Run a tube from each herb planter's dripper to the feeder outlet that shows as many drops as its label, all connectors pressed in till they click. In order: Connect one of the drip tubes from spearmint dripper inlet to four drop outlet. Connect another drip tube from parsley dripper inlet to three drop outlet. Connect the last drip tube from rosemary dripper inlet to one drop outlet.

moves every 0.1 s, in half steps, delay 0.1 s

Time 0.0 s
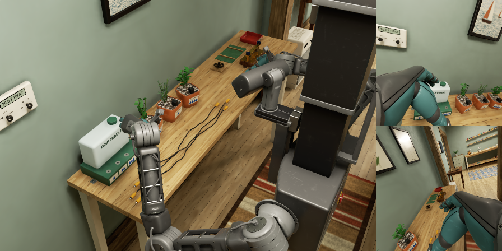C539 R568718613434562543554500584096t515488623i521606624m504606625r487607622e673714568 L459722520525570567587513453096t515512623i521394624m504394625r487393622e481768428

hold
B500497500
B500488500
B500475500
B500462500
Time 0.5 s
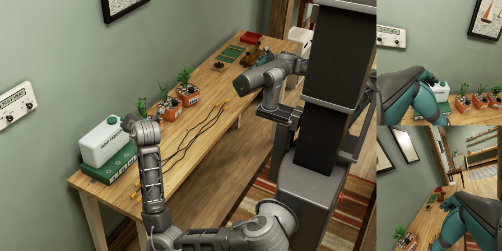C539 R569719615434562543554500584096t515488623i521606624m504606625r487607622e674714569 L460722522525570567587513453096t515512623i521394624m504394625r487393622e482768429

B500451500
B500442500
B500436500
B500432500
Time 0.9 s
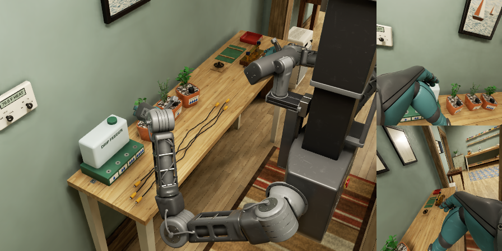C539 R580718632434562543554500584096t515488623i521606624m504606625r487607622e684714585 L471722540525570567587513453096t515512623i521394624m504394625r487393622e491768444

B500431500
B500432500
B500436500
B500442500
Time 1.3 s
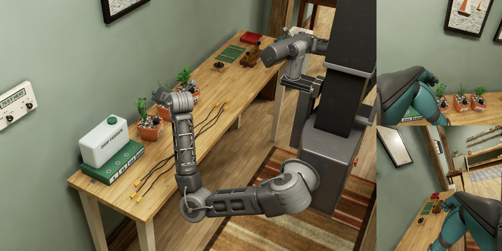C539 R595718657434562543554500584096t515488623i521606624m504606625r487607622e698714609 L486722564525570567587513453096t515512623i521394624m504394625r487393622e506768468

B500451500
B500461500
B500473500
B500486500
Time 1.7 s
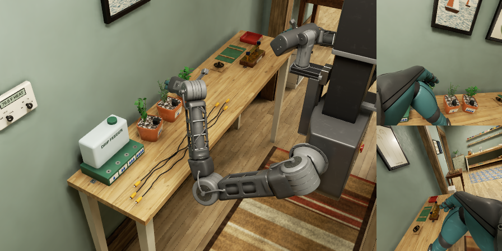C539 R605718673434562543554500584096t515488623i521606624m504606625r487607622e710714626 L497722580526570567587513453096t515512623i521394624m504394625r487393622e517768486

hold
hold
hold
hold
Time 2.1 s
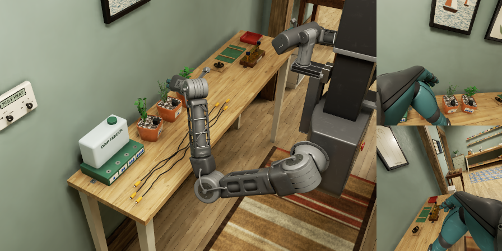C539 R606718674434562543554500584096t515488623i521606624m504606625r487607622e711714629 L497722581525570567587513453096t515512623i521394624m504394625r487393622e519768489

hold
hold
hold
hold
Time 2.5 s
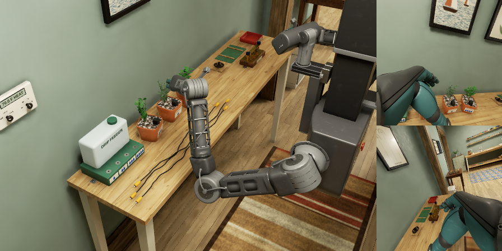C539 R606718674434562543554500584096t515488623i521606624m504606625r487607622e711714629 L497722581525570567587513453096t515512623i521394624m504394625r487393622e519768489

Li499500500m500508500r500503501
Li497500500m500530494r500525500
Li495500500m501552474r501555484
Li495500500m502549454r502557458
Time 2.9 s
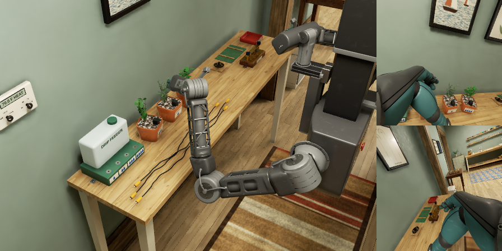C539 R606718674434562543554500584096t515488623i521606624m504606625r487607622e711714629 L497722581525570567587513453091t515512623i519394624m504417622r487412622e519768489

Lm502528459r502535447
Lm501508477r501509466
Lr501501486
Lr501501496
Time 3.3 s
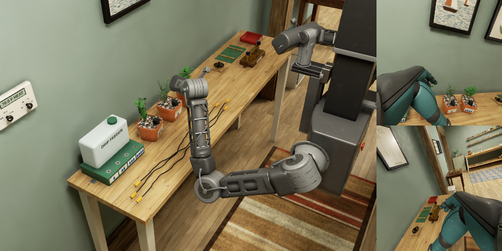C539 R606718674434562543554500584096t515488623i521606624m504606625r487607622e711714629 L497722581525570567587513453072t515512623i515395624m506456576r489459569e519768489

hold
Rm500497500
Ri498500500m500480498r500487501
Ri496500500m501453483r500460494
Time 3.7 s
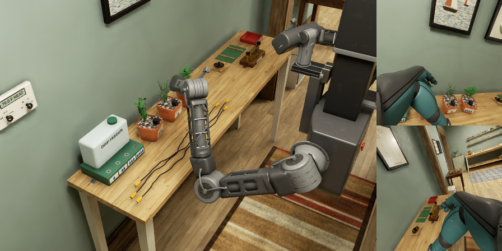C539 R606718674434562543554500584096t515488623i521606624m504604625r487606622e711714629 L497722581525570567587513453072t515512623i515395624m506456575r490460567e519768489

Ri495500500m502445459r502440468
Rm502463455r503451451
Ri498500500m501487469r503479455
hold
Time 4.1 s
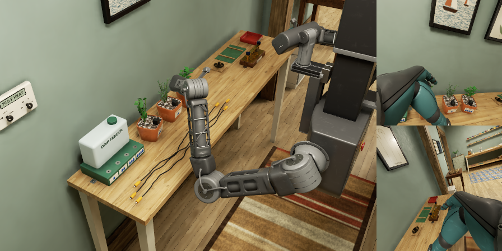C539 R606718674434562543554500584071t515488623i516604624m506544581r490541581e711714629 L497722581525570567587513453072t515512623i515395624m506456575r490460567e519768489

Rr500500492
Rr500500498
Rr500500499
R496502502501498498500t500509502i500491502 L498502496497500501500
R484510506501492491500t500512502i500489502 L493508488493500503500
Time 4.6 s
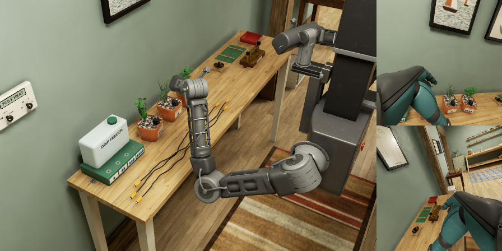C539 R606718674434562543554500584072t515488623i515606624m506544575r490540567e711714629 L497722581525570567587513453072t515512623i515395624m506456575r490460567e519768489

R469520511504486483500t500513501i500487500 L486516478487502506500
R453530517504480476500t500509498i500489494 L479526467481502507500
R446538520504476472500t500509492i500489488 L473534458476502508500
R443544517505476470500t500511485i501489484 L472540452476502508500
